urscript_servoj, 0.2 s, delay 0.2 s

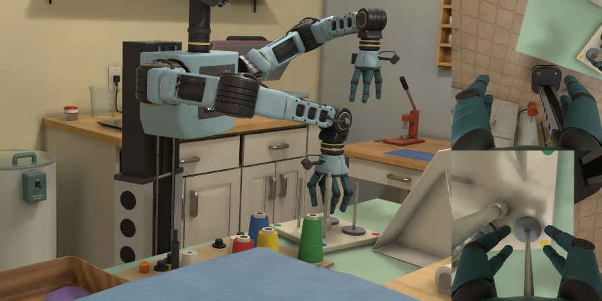R joints 90 19 -103 87 91 -77 -82, 478 -33 66, 0 0 -100, -87 50 0, 51, tips 19 -32 131, 19 35 131, -19 36 131, -19 -32 131. L joints 141 57 -123 99 117 -98 126, 449 300 315, 0 0 -100, 0 -100 0, 112, tips 19 66 131, 19 -66 131, -19 -66 131, -19 66 131. Torso joints 710. Base. Camera 1075 -1655 524, -48 86 -19, 87 49 3
servoj([1.5778, 0.3300, -1.7953, 1.5219, 1.5848, -1.3451, -1.4269]) # right
rq_move(139) # right
set_thumb([0.019, -0.032, 0.131]) # right
set_index([0.019, 0.035, 0.131]) # right
set_middle([-0.019, 0.036, 0.131]) # right
set_ring([-0.019, -0.032, 0.131]) # right
servoj([2.4664, 0.9948, -2.1455, 1.7212, 2.0450, -1.7140, 2.1948]) # left
rq_move(0) # left
set_thumb([0.019, 0.066, 0.131]) # left
set_index([0.019, -0.066, 0.131]) # left
set_middle([-0.019, -0.066, 0.131]) # left
set_ring([-0.019, 0.066, 0.131]) # left
set_torso([0.710])
set_base([0.000, 0.000, 0.0000])

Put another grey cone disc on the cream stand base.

servoj([1.5987, 0.3389, -1.7795, 1.5333, 1.6013, -1.3685, -1.4277]) # right
rq_move(130) # right
set_thumb([0.019, -0.036, 0.131]) # right
set_middle([-0.019, 0.035, 0.131]) # right
set_ring([-0.019, -0.036, 0.131]) # right
set_base([0.000, 0.000, 0.0001])
